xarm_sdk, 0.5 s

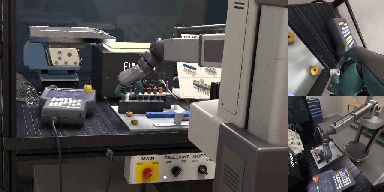R 817 183 71, 36 -3 -93, 0 100 -4, 0, tips 18 35 104, 20 60 105, 7 32 70, -8 29 65, -17 31 56. Base. Camera -886 638 509, 93 -29 -23, -28 -96 6
arm.set_servo_cartesian([817.1, 182.7, 71.2, -177.7, 21.2, -179.1])
arm.set_gripper_position(0)
arm.move_thumb(17.8, 34.8, 104.0)
arm.move_index(19.7, 59.7, 104.6)
arm.move_middle(7.1, 32.1, 70.2)
arm.move_ring(-7.9, 28.5, 64.6)
arm.move_little(-16.7, 31.3, 56.2)
base.move(0.0, 0.0, 0.0)

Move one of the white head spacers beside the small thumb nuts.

arm.set_servo_cartesian([748.7, 174.1, 29.7, -177.7, 21.0, -179.1])
arm.set_gripper_position(1)
arm.move_thumb(18.0, 38.8, 101.0)
arm.move_index(20.6, 51.8, 100.4)
arm.move_middle(7.0, 32.1, 69.9)
arm.move_ring(-8.1, 28.6, 63.0)
arm.move_little(-16.2, 31.3, 56.9)
base.move(0.1, 0.2, 0.0)
